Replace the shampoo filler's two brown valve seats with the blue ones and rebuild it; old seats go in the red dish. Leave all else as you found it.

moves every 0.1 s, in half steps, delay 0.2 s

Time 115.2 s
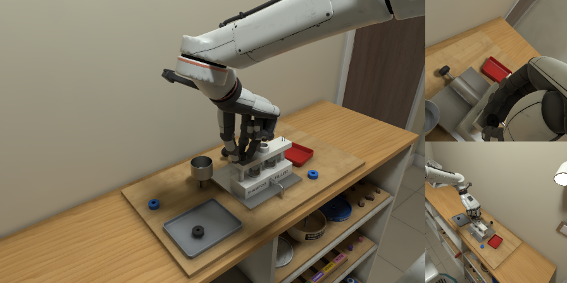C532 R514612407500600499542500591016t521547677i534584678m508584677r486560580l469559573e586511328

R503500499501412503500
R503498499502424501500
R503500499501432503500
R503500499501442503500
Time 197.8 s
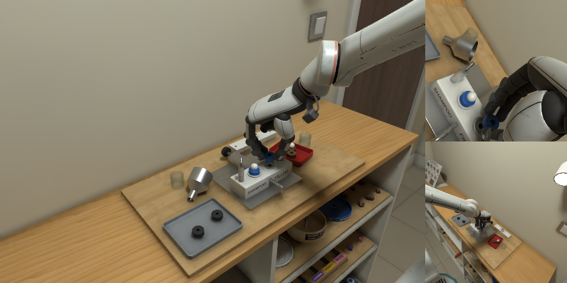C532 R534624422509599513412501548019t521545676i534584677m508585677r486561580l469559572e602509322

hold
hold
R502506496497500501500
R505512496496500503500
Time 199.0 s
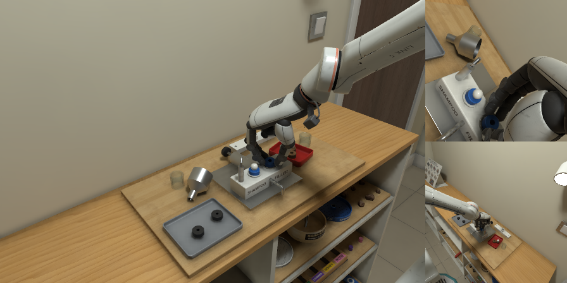C532 R534628421508599512412501548020t520544677i533585678m509586678r486561580l469559572e601509323

R502500501493500505500
R504502505485500508500t502508498
R505502507481500511500
R505500507482500509500t503509497m499495498
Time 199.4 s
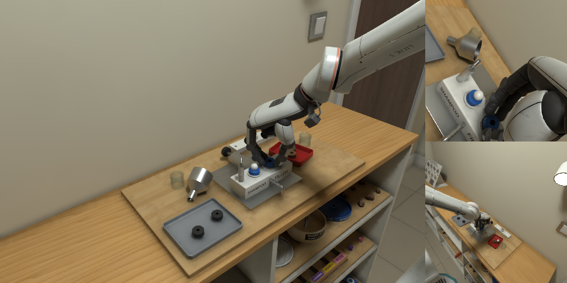C532 R535628421505600507412501548020t520544677i533585677m509586678r486561580l469559572e600509325

R503500504490500506500t502510497i499496499
R502500501496500503500t502511497i499495498m499494498
Rm500495498
Rt501509498i500496499m500496499
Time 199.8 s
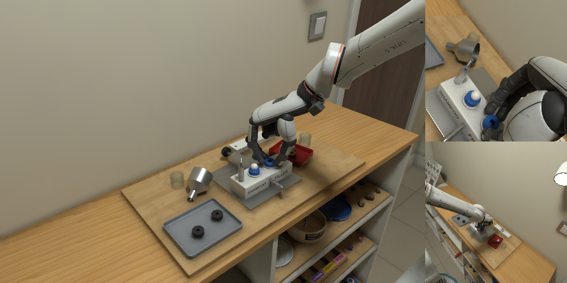C532 R535628421500600498412501548019t521544676i533585677m508585677r486561580l469559572e599509329

Rt500506499i500498500m500498500
Rt500502500i500499500m500499500
R501500498500502500500t500499500i499500500m500501500
Ri499501500
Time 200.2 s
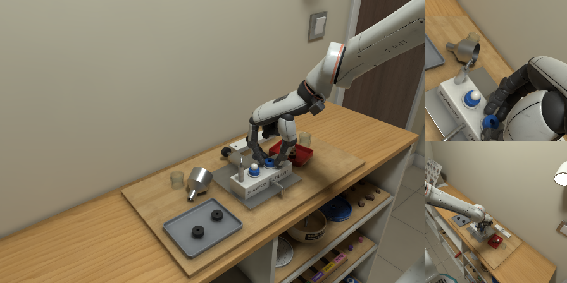C532 R535628421500600498412501548021t521543677i534585678m508585677r486561580l469559572e599509329

R500500500500498500500t500499500i500502500m500502500
Rt500498499i500503499m500503500
R502498501t500495500i500507500m500509501r500499502l500499502
R503492499t501492500i500510501m500513501r500496505
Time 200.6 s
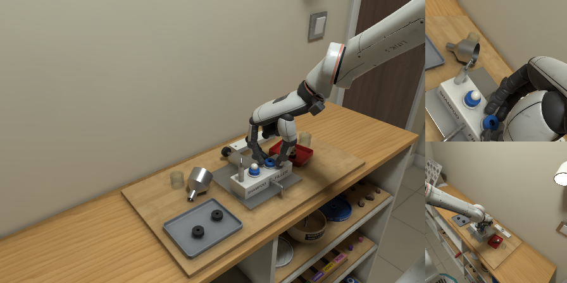C532 R535628421500600498412501548024t521541677i533587677m508587677r486561580l469559572e599509330

R501484498t501495501m500509501r500497509l501497507
R501474498t500498500r500500506l501498505
R500468500i500502500r500500504
R501478498r500500503l501498504
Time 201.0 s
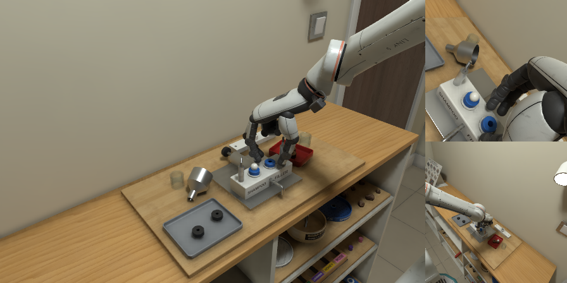C532 R535624421500600498412501548041t521535677i533596678m509598678r486558588l469556579e600509328

R501492498
Rr500500503l501499503
Rr500500503l501501502
R502496501t500502500i500496500m500497500r500500503l500501503
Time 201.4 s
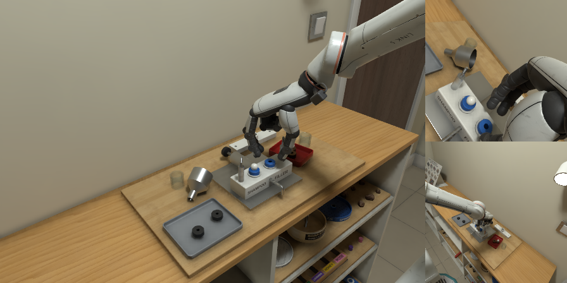C532 R535622421500600498412501548041t521536676i533597678m509598678r486557591l470554582e600509327

R502488501i500498500m500498500l500501502
R502474501t501506499i500496499m500496499r500500499l500501499
R504458505t500499500i500499500m500499500r500499500l501500500
R511448513t500503499i500497499m500497499r500500499l500500499
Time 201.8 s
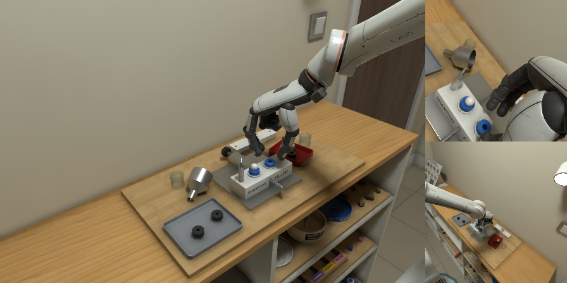C532 R535618422500600498412501548034t522539676i533594678m508595678r486557593l470556584e601509325

R524450532t500499500i501500500m500499500r500500501l500500501
R536462552502500501500t500502500i500499500
R545492566t500506499i500498500m500497499r500500497l501501498
R547520569t501511498i499495499m500495498r500500496l501501496
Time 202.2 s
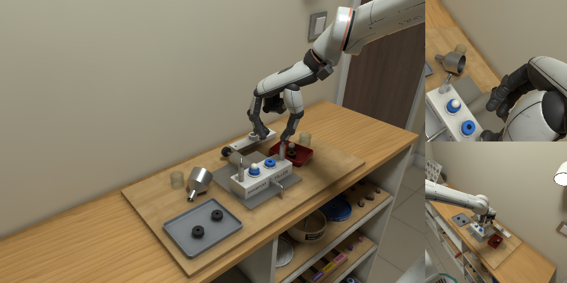C532 R541609430499600499412500548032t522540676i534593678m508594678r486557594l470556584e601509326

R544538568501500498500t500498500i500501500m501500500r500500501l500500501
R542546562503500499500t499495502
R540552559t499493502
R539556556504502500500m500501501
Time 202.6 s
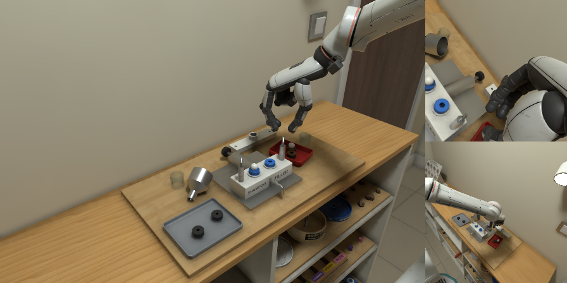C532 R549616443500600499412500548029t522542676i533592678m509592677r486557593l470556584e599511339

R531550545
R524542532
R515530519
R509518509
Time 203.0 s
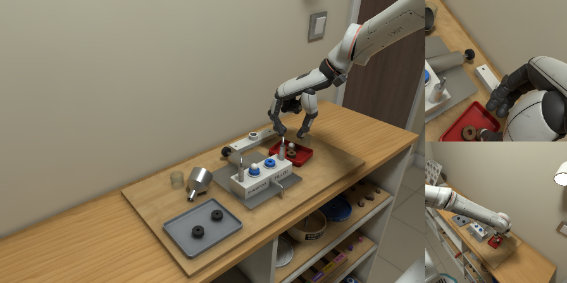C532 R556628454499600500412500548032t521539677i534593678m509593678r486557594l469556585e600515352

R503508504
hold
R501498498
hold
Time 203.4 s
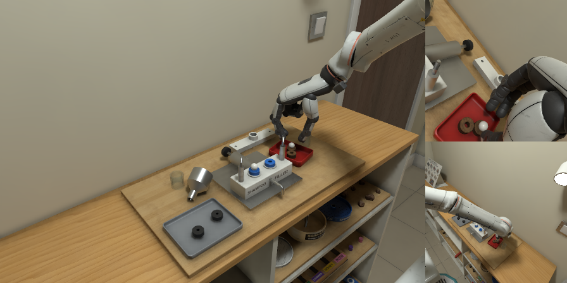C532 R557630455500600501412499548032t521539677i534593678m509593678r486557594l469556585e600516354

hold
hold
hold
R499496497
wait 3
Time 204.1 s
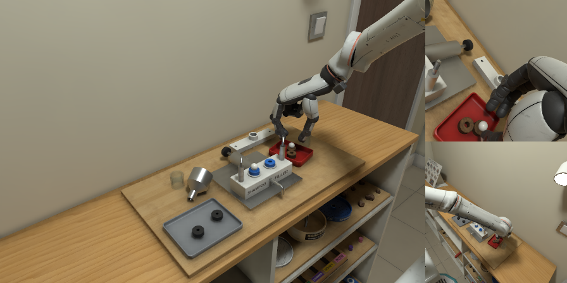C532 R557630455500600501412499548032t521539677i534593678m509593678r486557594l469556585e600516353

R502512496t500506500i500496500m500494500
R502526496
R502528496i500496500m500494500
R501520498t500504500i500496500m500494500
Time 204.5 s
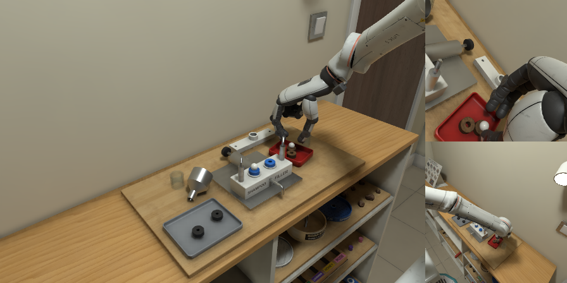C532 R557633455500600501412499548025t521544677i534590678m509589678r486557594l469556585e599517355

R501514498t500504500i500496500m500494500
R501506498t500504500i500496500m500494500
R501500498t500504500i500496500m500494500
Rt500504500i500496500m500494500
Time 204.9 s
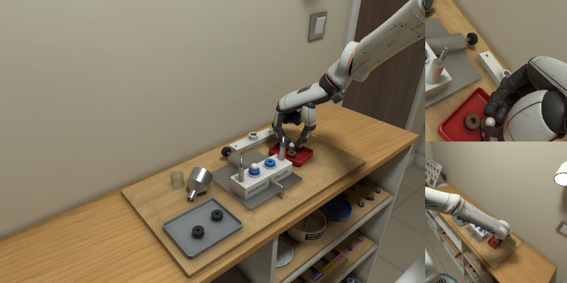C532 R557637455500600501412499548013t521549677i534585678m509581678r486557594l469556585e599517356

Rt499500500i500496500m500499499
Ri500496500
Rt500500499i500496500
Ri500495500
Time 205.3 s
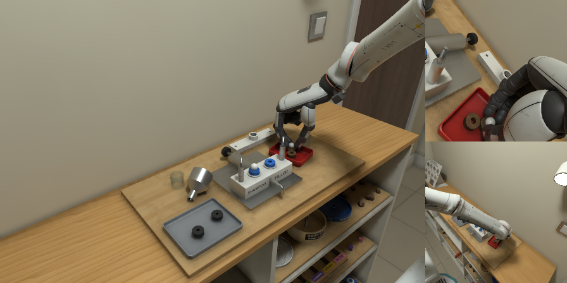C532 R557637455500600501412499548010t521549677i534581678m509580678r486557594l469556585e599517356

Rt500504499i500500499m500499500
Rt501508498i499499499m499497499r500500497l501500497
Rt501509498r500500496l501501496
Rt501506499r500500496
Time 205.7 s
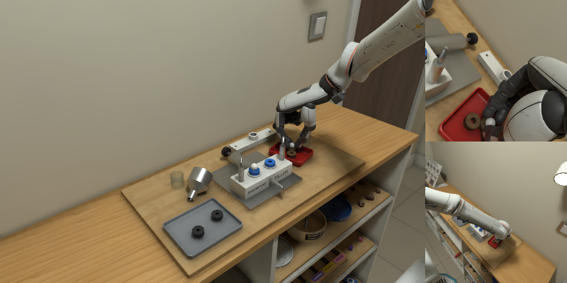C532 R557637455500600501412499548008t521550676i534580678m509579678r486557592l470556583e599517356

Rt500504499m500498499r500500496l501501496
Rr500500496l500500497
R499494497t500503499r500501496l500501497
R499488497
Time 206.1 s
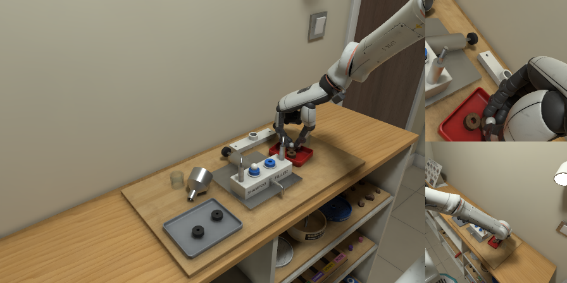C532 R557637455500600501412499548008t521551676i533580678m509579678r486557588l470557579e599517356

R501482498
R500476496
R497468489
R488458480
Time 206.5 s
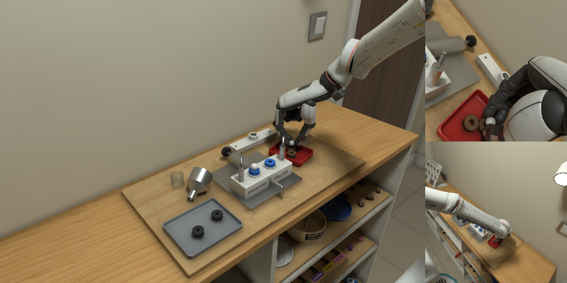C532 R557633454500600501412499548008t521550676i533580678m509579678r486558586l470558577e599516354

R482448470
R477446461
R475446456t500505499i500497499r499501498l500500499
R473450452m500498499
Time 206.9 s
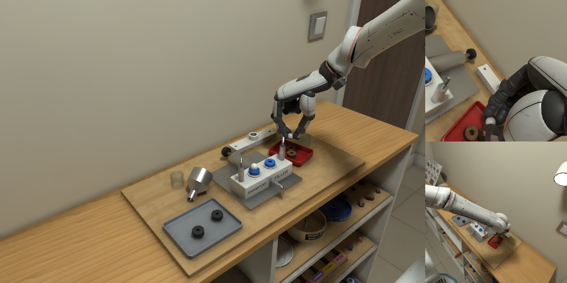C532 R553623449500600501413499548008t521550676i533580678m509579678r486558586l470558577e599513345

R468452452t500506499r499501497l500500498
R468456450i499496499m500497499r500501498
R468460448l501501498
R466470444r500501499
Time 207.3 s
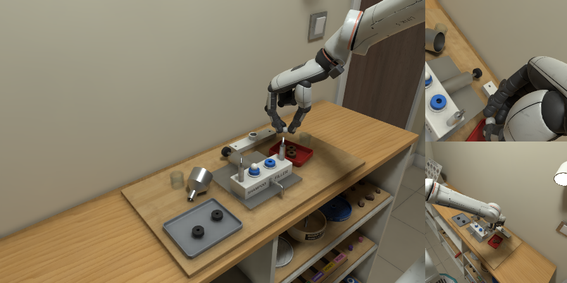C532 R546612437500600502413499549007t521551677i534580678m509579678r486559583l469558575e600510333

R463482441
R466502444
R472530454
R481546468
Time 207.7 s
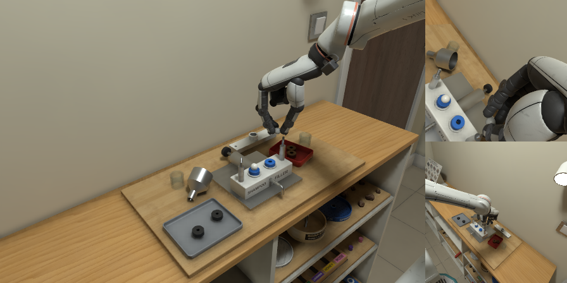C532 R538609426500600502413499549007t521551677i534579678m509579678r486560582l470559574e602509323

R489548481i499497499
R496536494
R501526498t500504499m500498499r500500501l500499501
R503514499
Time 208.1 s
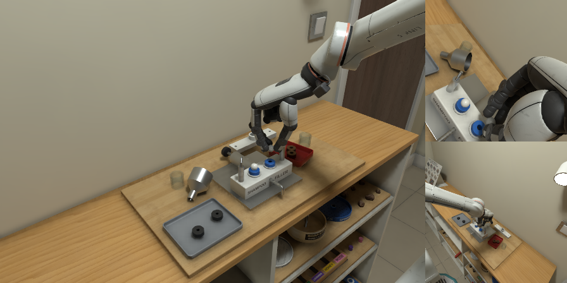C532 R535620422500600501412499548007t521551677i533579678m509579678r486560582l469559574e601509324

Rr500500502l501499502
hold
hold
R500508500
R500516500
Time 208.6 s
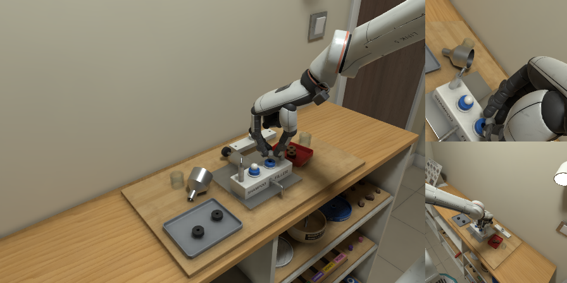C532 R535621422500600501412499548008t521550677i533579678m509579678r486560584l470558576e601509325

R501516498
R501512498
R500508500
R500504500
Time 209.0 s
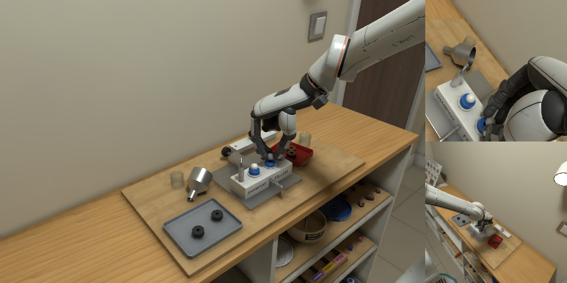C532 R535624422500600501412499548008t521550677i533579678m509579678r486560584l470558576e600509326

hold
R503500499
hold
hold
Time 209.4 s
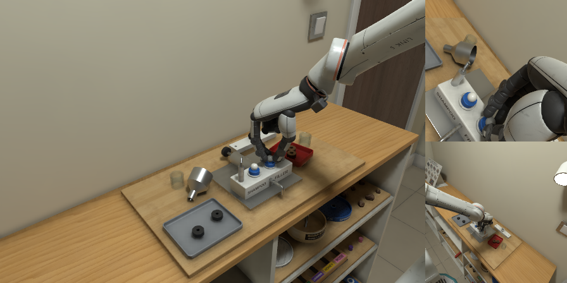C532 R535625422500600501412499548007t521550677i533579678m509579678r486560584l470558576e600509327

hold
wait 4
Rt500502500i500499500m500499500
Rt501500500i500499500m500499500
Rt500499500i500501500m500501500
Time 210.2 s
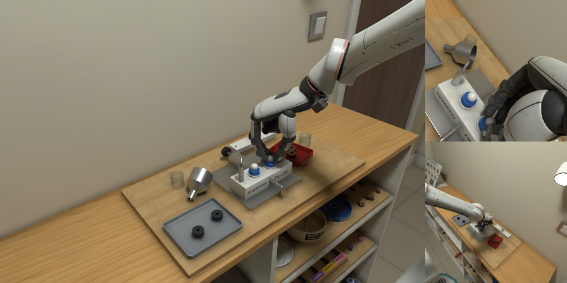C532 R535625422500600501412499548008t521550677i533579678m509579678r486560584l470558576e600509327

Rt500498500i500502500m500502500
Rt500498500i500503500m500503500
R502498501t500497500i500503500m500504500
R502492501t500493500i500509500m500510500r500499503l500499502
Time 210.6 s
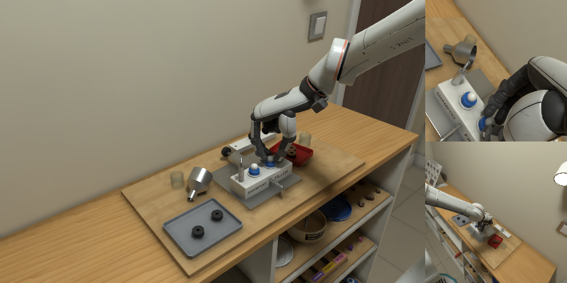C532 R535625422500600501412499548012t521548677i534582678m509581678r486560584l470558576e600509327

R501484498t500489499i500513500m500514500r500497505l500498505
R501472498t500485499i500517500m500517500r500497505l500498506
R496466498t501487500i500514500m500514500r500498504l501499505
R476470499500508500500r500500503
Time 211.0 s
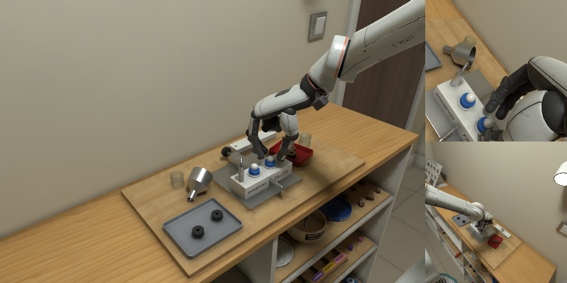C532 R535621422500600501412499548042t521534676i534598678m509598678r486557589l469555582e601509325

R453478496500516500500r500500503l501500502
R437484495500520500500t500499500
R430486496500524500500r500501502l500500501
R427490494500524500500
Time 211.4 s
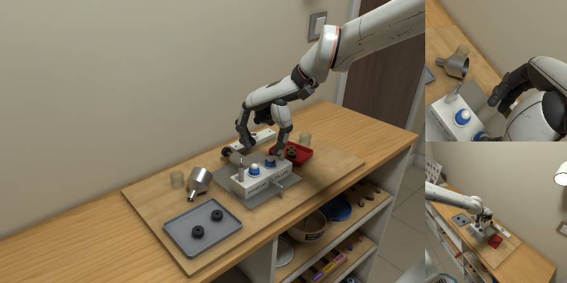C532 R524616421500600501419500559054t521529677i534603678m509604678r486556593l470555584e601509324

R429492495502524501500
R430494496502524501500
R430494496501522503500
R431498494501522503500
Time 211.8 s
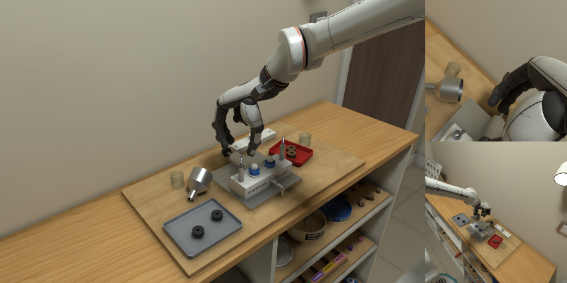C532 R508615421501600501431500572054t521529677i534604678m509604678r486557594l470555585e597509327

R431500494502524501500
R427504494502524501500
R418510494502526501500
R415520494502530501500
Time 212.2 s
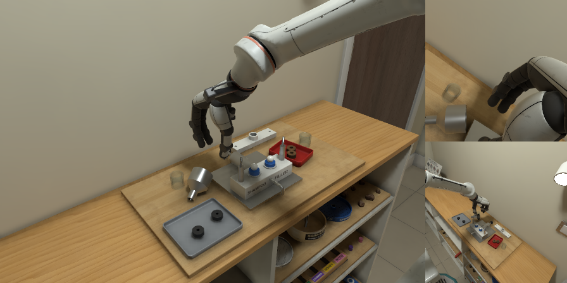C532 R492616419501600501445500584054t521529677i534604678m509604678r486557594l470555585e588511331

R415530494502530501500
R429540495501528503500
R452546498501524503500
R476540499502518501500
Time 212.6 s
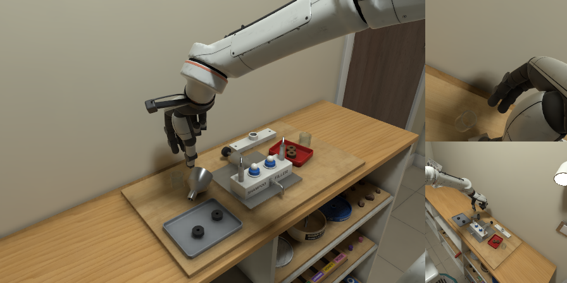C532 R474624419501600501465499594054t521529677i534604678m509604678r486557594l470555585e572517338

R492530498502510501500
R501516498501504503500
R504506500499502502500
hold
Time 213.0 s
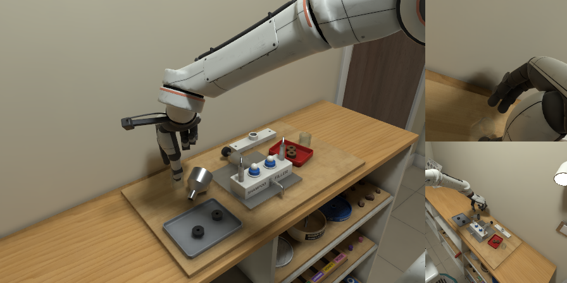C532 R472630418500600501472499596054t521529677i534604678m509604678r486557594l470555585e566520340

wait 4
R504496500
hold
hold
hold
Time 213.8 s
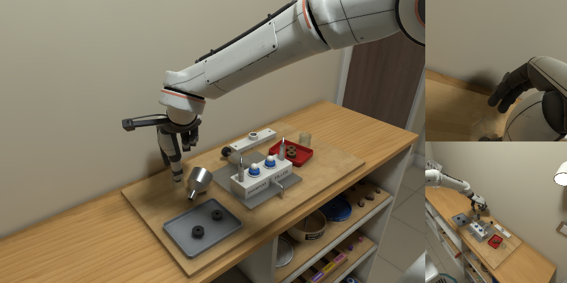C532 R472629419500600501472499596054t521529677i534604678m509604678r486557594l470555585e566520340

R503518499t500504500i500496500m500497500
R503536499t500506500i500494500m500495500
R503538499t500506500
R503530499t500505500i500494500m500495500
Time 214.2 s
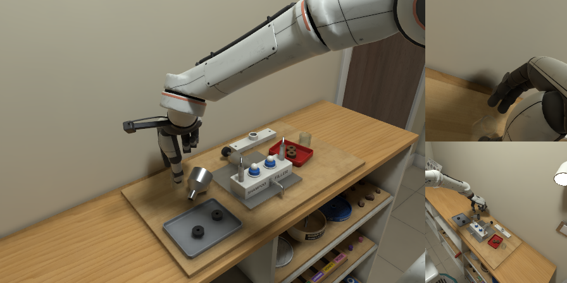C532 R472635419500600501472499596045t522533677i534599678m509600678r486557594l470555585e565521341

R505518498t500505500i500494500m500495500
R504508500t500505500i500494500
R503502499t500505500i500494500m500495500
Rt500505500i500494500m500495500
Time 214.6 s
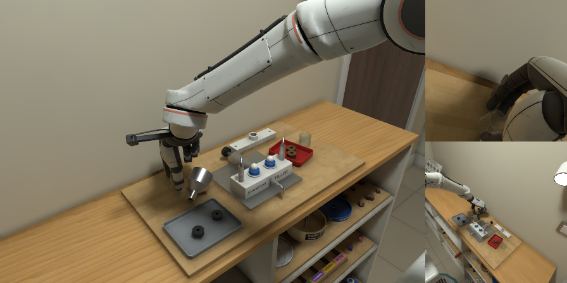C532 R472638419500600501472499596034t522538677i534593678m509595678r486557594l470555585e563522342

Rt500505500i500494500
Rt500502499i500499499m500500499
Rt500506498i499498499m500499499r500500498l501500498
Rt500507498r500500496l501501496
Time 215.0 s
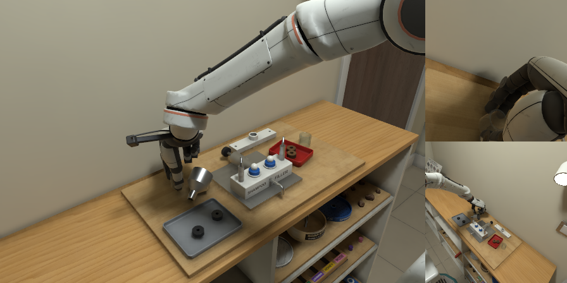C532 R472639418500600501472499596029t522540677i534589678m509592678r486557594l470555585e563522342

Rt500507498i499496499m500497499r500500496
Rr500500496l501501496
Rr500500496l500501497
Rr500500496l500501497
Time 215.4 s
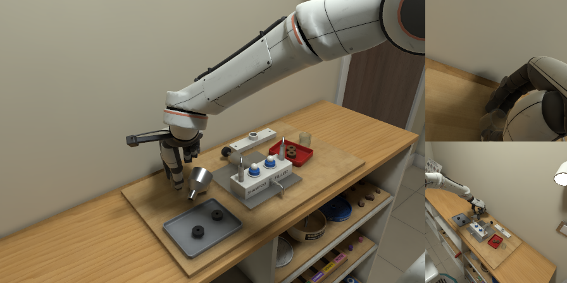C532 R472639418500600501472499596028t521542676i533589678m509592677r486557589l470556580e563522342

Rr499501496l500501497
R502494501
R502488501t501506499r499501497l500501497
R503480499
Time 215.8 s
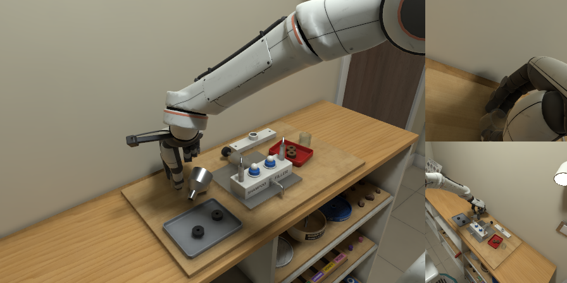C532 R472638419500600501472499596028t521541676i533589678m509592677r486558584l470558576e563522342

R503472499r500502498
R505460498500498500500
R510450498500494500500
R519438498500490500500
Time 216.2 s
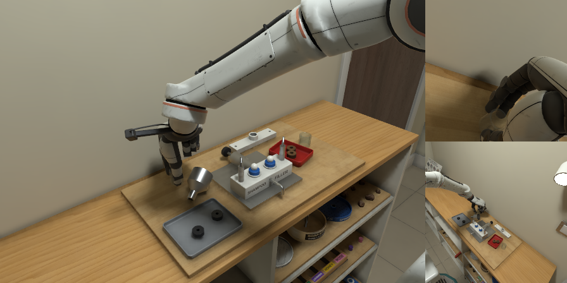C532 R472631418500600501471499596028t522541676i533589678m509592677r486560582l469558574e566520340

R530426498500488500500
R545426496500488500500
R559436494500488500500
R569448493500488500500
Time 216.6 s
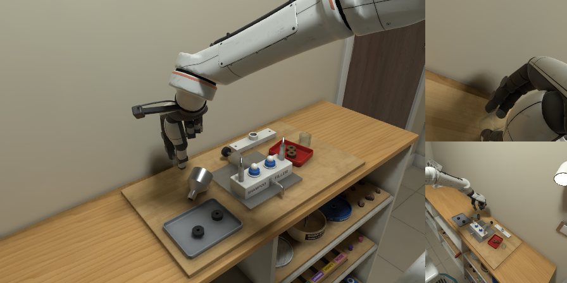C532 R480616418500600502462498593028t522541676i533589678m509592677r486560582l469558574e576515336

R579456491500488500500
R583470491498488499500
R588480491498488499500
R586490490498488499500
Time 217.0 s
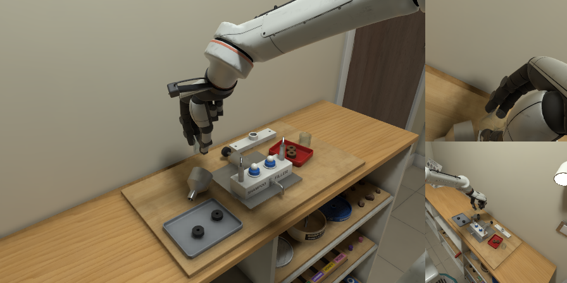C532 R497608416499600502453498588028t522541676i533589678m509592677r486560582l469558574e591510327

R586498490500488500500
R585510492500490500500
R582522493498490499500
R564530495498490499500
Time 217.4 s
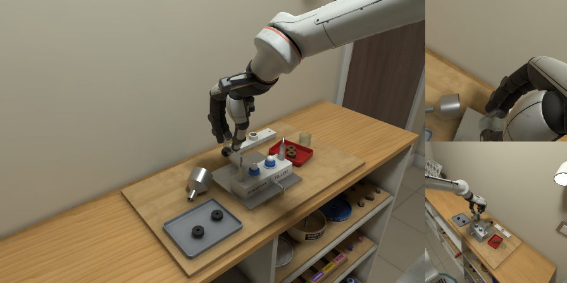C532 R513609414498600503447497585028t522541676i533589678m509592677r486560582l469558574e604508318

R543532495501492498500
R524528497501494498500
R510520498
R504512500
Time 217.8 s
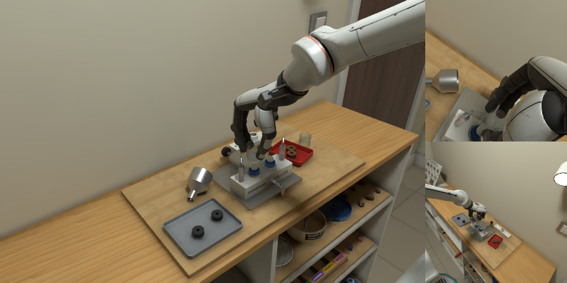C532 R524616413498600503441497581028t522541676i533589678m509592677r486560582l469558574e607509314

R502504501498500499500
R502498501
hold
R503500499
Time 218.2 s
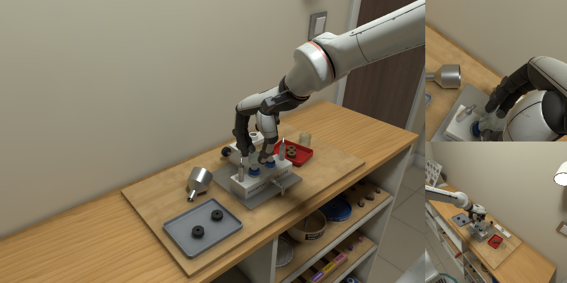C532 R524617413499600502441498581028t522541676i533589678m509592677r486560582l469558574e606509315

R500512500
R500526500
R500528500
R500518500
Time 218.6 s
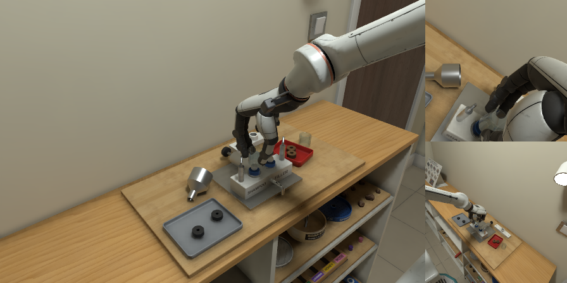C532 R524621413499600502441498581028t522541676i533589678m509592677r486560582l469558574e605509316

R500512500
R503510499
R503508499
R503508499
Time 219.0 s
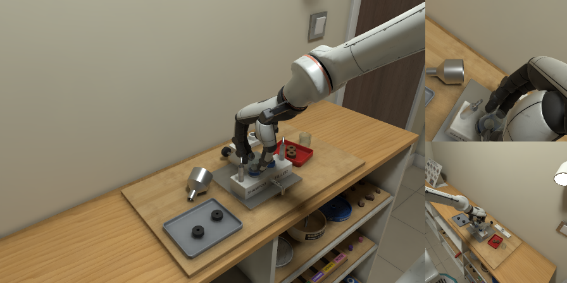C532 R524624413499600502441498581028t522541676i533589678m509592677r486560582l469558574e604508318

R500508500
R500506500
hold
hold
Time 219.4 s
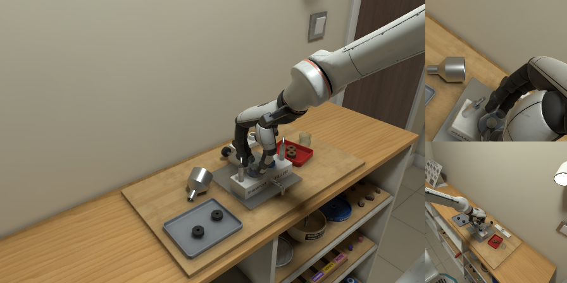C532 R523625413499600502441498581028t522541676i533589678m509592677r486560582l469558574e603509319

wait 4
R500500500
hold
hold
hold
